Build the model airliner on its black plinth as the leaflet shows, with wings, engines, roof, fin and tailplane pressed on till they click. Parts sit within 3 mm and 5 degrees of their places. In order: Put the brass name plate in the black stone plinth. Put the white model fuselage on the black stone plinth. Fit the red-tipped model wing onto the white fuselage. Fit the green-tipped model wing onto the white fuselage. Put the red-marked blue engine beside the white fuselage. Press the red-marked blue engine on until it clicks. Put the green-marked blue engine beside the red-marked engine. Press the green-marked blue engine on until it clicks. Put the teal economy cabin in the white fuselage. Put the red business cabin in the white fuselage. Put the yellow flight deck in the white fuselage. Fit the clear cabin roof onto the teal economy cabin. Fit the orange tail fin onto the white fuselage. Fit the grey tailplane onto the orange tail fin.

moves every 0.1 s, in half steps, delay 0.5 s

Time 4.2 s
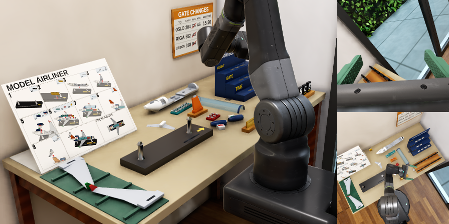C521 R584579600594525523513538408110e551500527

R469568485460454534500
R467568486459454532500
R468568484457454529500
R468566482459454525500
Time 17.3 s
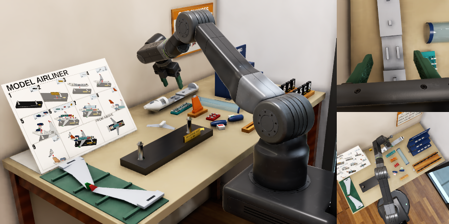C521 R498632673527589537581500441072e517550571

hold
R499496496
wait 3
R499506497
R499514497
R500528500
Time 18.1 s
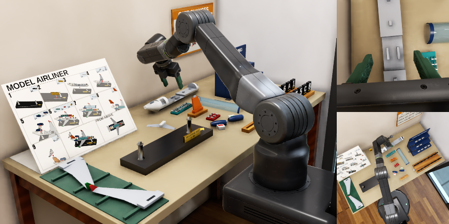C521 R498632673527589537581500441072e517550571

R500538500
R500544500
R501544498500498500500
R501538498
R501530498
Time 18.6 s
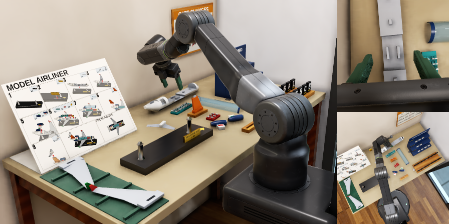C521 R498634673527589537581500441072e516552572

R501520496
R501510496
hold
hold
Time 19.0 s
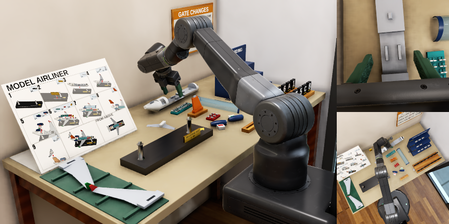C521 R498644673526589537581500442072e515556573

R501498498
hold
R501498498500500500460
R499498497500500500460
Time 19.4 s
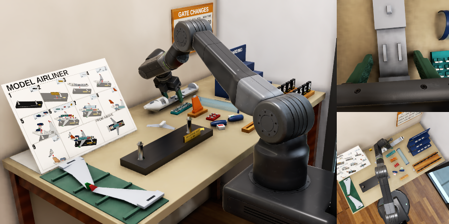C521 R498648673526589537582500442072e515558574

R499498497500500500460
hold
R501498498500500500460
R501498498500500500490
R501496498500500500490
R501484498500500500490
R501466498
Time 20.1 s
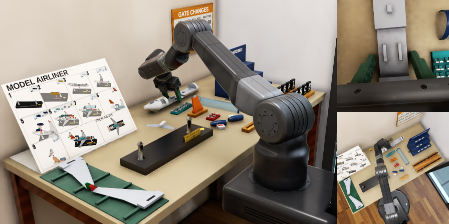C521 R498648673526589537582500442049e515558574

R501434498
R499410496
R499398491
R498400482
R497422461
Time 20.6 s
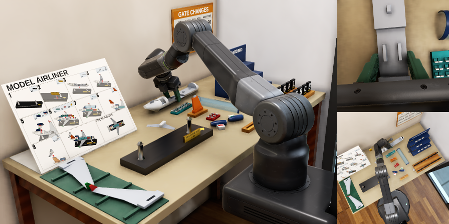C521 R498646673526589536581499442049e515557574

R497446437502502501500
R496472411
R494488395500502500500
R494498387498502499500
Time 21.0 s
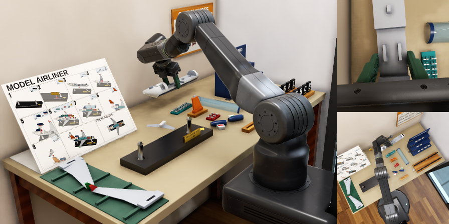C521 R498627672526589537582500442049e517547569

R494500387
R494498387500502500500
R493498387500504500500
R494498387
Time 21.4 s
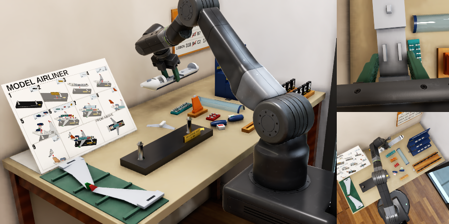C521 R497621655526589537581501441049e519531558

R494500387
R494500387498502499500
R494500389
R494498389500502500500
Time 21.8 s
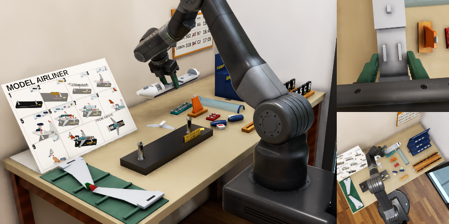C521 R495621631527589537580501439049e520519544

R494498387500502500500
R494500387
R494500389498502499500
R494500389
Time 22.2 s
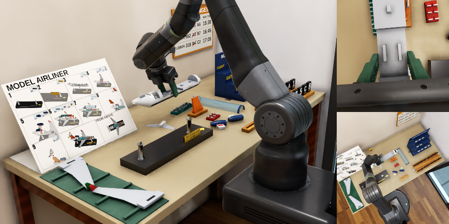C521 R494622608528589536579500439049e521511531

R494500387500502500500
R494500387499502502500
R493500391497504501500
R495502404
